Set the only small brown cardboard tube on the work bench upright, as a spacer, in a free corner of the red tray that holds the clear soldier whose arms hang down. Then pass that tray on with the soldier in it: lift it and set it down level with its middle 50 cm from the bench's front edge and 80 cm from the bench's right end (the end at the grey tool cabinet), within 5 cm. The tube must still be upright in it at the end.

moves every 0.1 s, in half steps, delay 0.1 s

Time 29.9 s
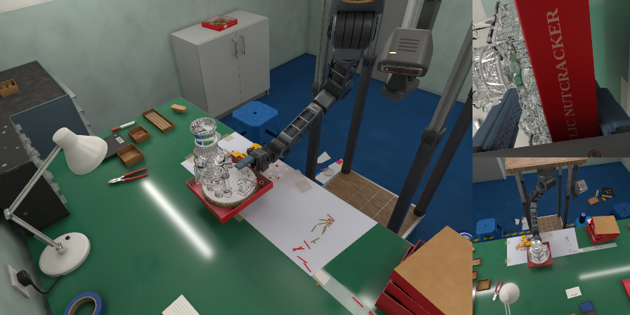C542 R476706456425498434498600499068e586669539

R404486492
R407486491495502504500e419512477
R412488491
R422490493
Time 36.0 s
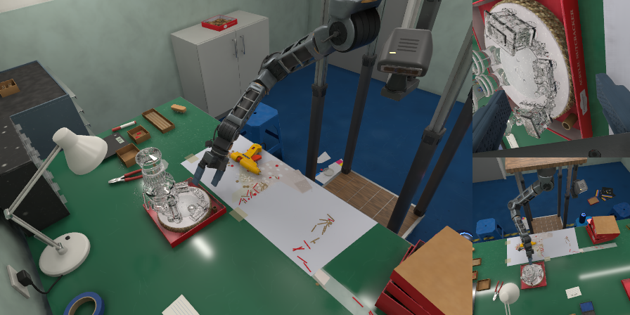C542 R449713458450576458557566549094e532642553

R541448533494500506500
R530464525495500504500
R519478515495500504500
R510488507
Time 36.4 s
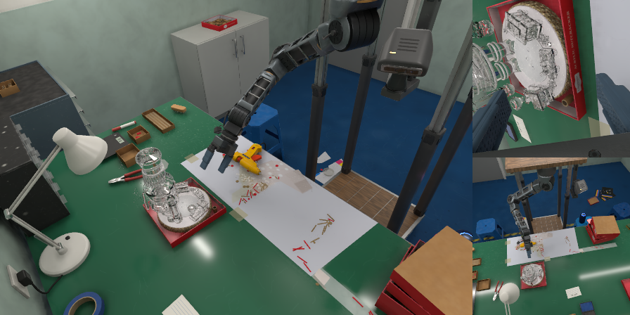C542 R456704464447572455555570546094e542639560

hold
hold
hold
hold
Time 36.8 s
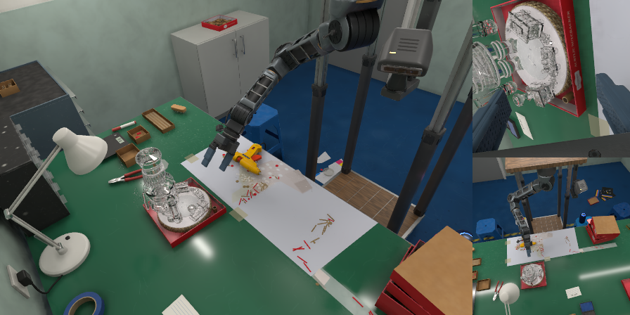C542 R457703465446571455554570546094e542639560

hold
hold
hold
hold
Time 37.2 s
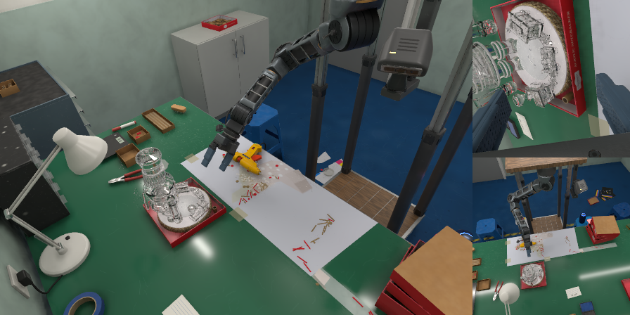C542 R457703465446571455554570546094e542639560

hold
hold
hold
hold
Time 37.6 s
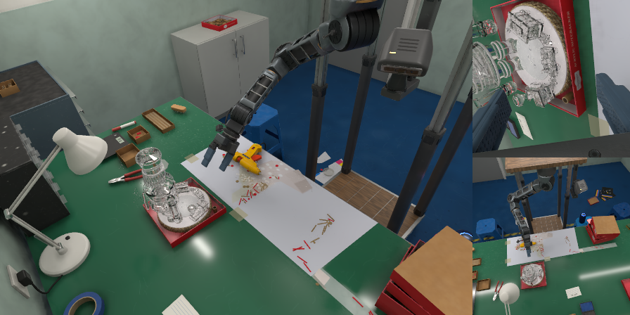C542 R457703465446571455554570546094e542639560

done
